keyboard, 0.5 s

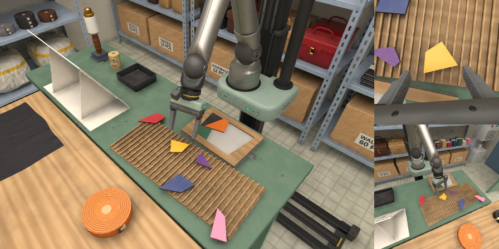R -26 649 632, -20 91 -37, -88 0 48, 81. Base. Camera 1481, -1 70 71, 100 2 0

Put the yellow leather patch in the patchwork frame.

> a9 s4 e7
